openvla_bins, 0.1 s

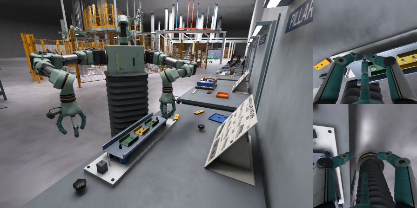R -387 127 713, 0 94 33, -62 -26 74, 69, tips 0 -42 147, 37 21 147, -37 21 146. L 62 72 910, -1 94 33, -31 31 -90, 11, tips 0 13 146, 12 -7 146, -11 -6 146. Base. Camera 492, 1 -94 -33

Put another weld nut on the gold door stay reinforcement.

128 128 128 128 128 128 124 128 128 128 128 128 128 128 128 128 108 132 119 128 135 131 0 128 128 128 128 128 128 128 128 128 128 128 128
